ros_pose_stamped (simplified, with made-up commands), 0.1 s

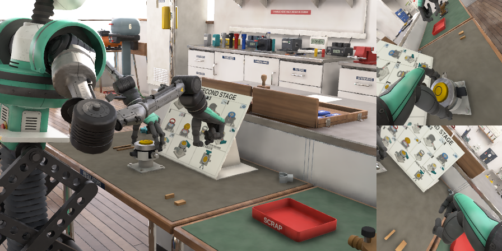R 398 -346 157, -1 -1 -100, 97 26 -2, 5, tips 17 32 106, 18 62 108, 7 43 74, -10 40 66, -21 39 59. L 401 -2 89, 1 1 -100, -40 92 0, 92, tips 15 7 124, 23 -100 125, 7 -101 125, -10 -40 66, -21 -40 59. Base. Camera -433 -1445 545, 56 80 -23, 82 -57 1
right_pose: {position: {x: 0.3984, y: -0.3462, z: 0.1567}, orientation: {x: -0.610, y: -0.793, z: 0.009, w: 0.002}}
right_gripper: {position: 0.0050}
right_thumb: {thumb_x: 0.0175, thumb_y: 0.0323, thumb_z: 0.1061}
right_index: {index_x: 0.0179, index_y: 0.0615, index_z: 0.1080}
right_middle: {middle_x: 0.0066, middle_y: 0.0432, middle_z: 0.0736}
right_ring: {ring_x: -0.0101, ring_y: 0.0402, ring_z: 0.0663}
right_little: {little_x: -0.0211, little_y: 0.0390, little_z: 0.0594}
left_pose: {position: {x: 0.4012, y: -0.0024, z: 0.0894}, orientation: {x: -0.204, y: 0.979, z: 0.003, w: 0.005}}
left_gripper: {position: 0.0924}
left_thumb: {thumb_x: 0.0148, thumb_y: 0.0069, thumb_z: 0.1244}
left_index: {index_x: 0.0233, index_y: -0.1002, index_z: 0.1250}
left_middle: {middle_x: 0.0067, middle_y: -0.1008, middle_z: 0.1252}
left_ring: {ring_x: -0.0097, ring_y: -0.0402, ring_z: 0.0659}
left_little: {little_x: -0.0215, little_y: -0.0397, little_z: 0.0589}
base: {forward: 0.0000, left: 0.0000, turn_left: 0.000}

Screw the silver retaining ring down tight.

right_pose: {position: {x: 0.3986, y: -0.3458, z: 0.1570}, orientation: {x: -0.610, y: -0.792, z: 0.009, w: 0.002}}
right_gripper: {position: 0.0051}
right_thumb: {thumb_x: 0.0176, thumb_y: 0.0321, thumb_z: 0.1059}
right_index: {index_x: 0.0178, index_y: 0.0613, index_z: 0.1079}
right_middle: {middle_x: 0.0065, middle_y: 0.0433, middle_z: 0.0738}
right_ring: {ring_x: -0.0102, ring_y: 0.0404, ring_z: 0.0656}
right_little: {little_x: -0.0208, little_y: 0.0389, little_z: 0.0594}
left_pose: {position: {x: 0.4023, y: -0.0018, z: 0.0892}, orientation: {x: -0.367, y: 0.930, z: 0.003, w: 0.006}}
left_gripper: {position: 0.0922}
left_thumb: {thumb_x: 0.0149, thumb_y: 0.0068, thumb_z: 0.1244}
left_index: {index_x: 0.0233, index_y: -0.1010, index_z: 0.1250}
left_middle: {middle_x: 0.0062, middle_y: -0.1009, middle_z: 0.1252}
left_ring: {ring_x: -0.0097, ring_y: -0.0404, ring_z: 0.0659}
left_little: {little_x: -0.0209, little_y: -0.0388, little_z: 0.0594}
base: {forward: 0.0000, left: 0.0001, turn_left: 0.000}
